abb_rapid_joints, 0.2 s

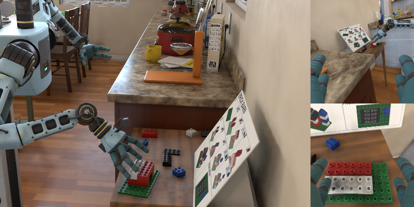R joints -26 45 15 130 17 -63 131, 464 -408 82, 73 -23 -65, -31 -95 0, 109, tips 18 -63 131, 19 62 131, -19 63 131, -19 -62 131. L joints 30 128 -80 119 23 79 117, 283 340 242, 42 -91 -7, -89 -40 -21, 112, tips 19 66 131, 19 -66 131, -19 -66 131, -19 66 131. Torso joints 632. Base. Camera 432 -1496 682, 7 94 -35, 100 -7 3
T_ROB_R: MoveAbsJ [-26.4,45.2,15.1,130.4,17.2,-62.5,131.5], vmax, fine, tool0;
T_ROB_R: g_MoveTo 108.8;
T_ROB_R: Set_thumb [18.5,-62.6,131.0];
T_ROB_R: Set_index [18.6,62.5,131.0];
T_ROB_R: Set_middle [-18.6,62.6,131.2];
T_ROB_R: Set_ring [-18.6,-62.3,131.4];
T_ROB_L: MoveAbsJ [30.3,127.5,-80.3,119.5,22.7,78.8,117.0], vmax, fine, tool0;
T_ROB_L: g_MoveTo 111.7;
T_ROB_L: Set_thumb [18.6,66.1,131.0];
T_ROB_L: Set_index [18.6,-66.1,131.0];
T_ROB_L: Set_middle [-18.6,-66.1,131.0];
T_ROB_L: Set_ring [-18.6,66.1,131.0];
Set_torso [631.9];
Set_base [0.0,0.0,0.0];

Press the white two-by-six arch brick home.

T_ROB_R: MoveAbsJ [-32.3,45.1,22.1,128.6,21.6,-57.4,128.0], vmax, fine, tool0;
T_ROB_R: g_MoveTo 108.6;
T_ROB_R: Set_thumb [18.5,-62.4,131.0];
T_ROB_R: Set_index [18.6,62.4,131.1];
T_ROB_R: Set_middle [-18.6,61.9,131.3];
T_ROB_R: Set_ring [-18.6,-62.4,131.3];
T_ROB_L: MoveAbsJ [30.3,127.7,-80.2,119.6,22.8,78.8,117.2], vmax, fine, tool0;
Set_torso [631.0];
Set_base [0.0,0.1,0.0];
